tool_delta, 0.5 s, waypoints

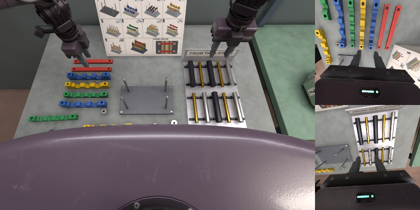R 221 412 363, 0 100 0, 100 0 -1, 42. L -292 493 400, 1 100 0, -1 0 100, 38. Base. Head 0 68. Camera 664, 0 93 37, 100 0 0

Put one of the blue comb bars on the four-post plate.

R500502500500500500500 L498500500500500500500 B501554501
